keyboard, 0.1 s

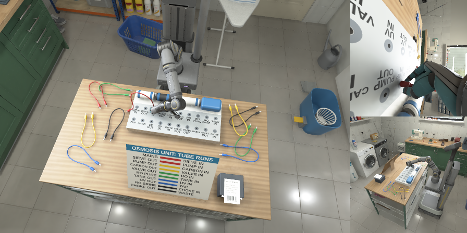R -101 1130 623, -23 79 57, -93 0 -36, 2, tips 6 30 103, 13 52 105, 5 38 53. Base. Camera 1191, 2 89 45, 100 -2 0

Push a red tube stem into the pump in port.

> z4 thumb 0 -3 0 index 0 2 0
